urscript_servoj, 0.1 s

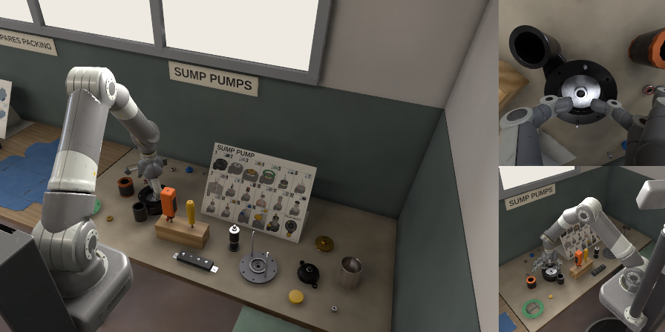R joints -20 44 -4 100 -7 42 -47, 596 164 75, 0 -1 -100, 64 77 0, 27, tips 0 -26 158, 30 122 159, 0 24 160, -30 122 159. Torso joints 787. Base. Camera -296 -571 1029, 76 28 -59, 37 -93 4
servoj([-0.3490, 0.7615, -0.0636, 1.7479, -0.1255, 0.7353, -0.8176])
rq_move(209)
set_thumb([0.000, -0.026, 0.158])
set_index([0.030, 0.122, 0.159])
set_middle([0.000, 0.024, 0.160])
set_ring([-0.030, 0.122, 0.159])
set_torso([0.787])
set_base([0.000, 0.000, 0.0000])

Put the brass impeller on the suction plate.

servoj([-0.2990, 0.6992, -0.0643, 1.7709, -0.1462, 0.7828, -0.8763])
set_index([0.030, 0.124, 0.157])
set_ring([-0.030, 0.124, 0.157])
